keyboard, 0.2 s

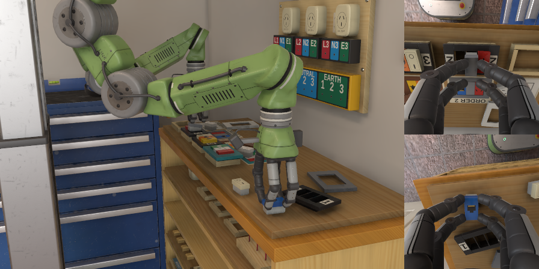R 133 346 825, 0 100 0, -22 0 98, 17, tips 18 -17 146, 18 17 146, -18 17 146, -18 -17 146. L -24 311 1424, -1 100 0, -30 0 95, 11, tips 18 15 146, 18 -12 146, -18 -14 146, -18 15 146. Base. Camera 391, -1 25 97, 100 2 0

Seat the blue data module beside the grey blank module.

R> x15 L> d4 w1 x7 thumb 0 -2 0 index 0 2 0 middle 0 3 0 ring 0 -3 0
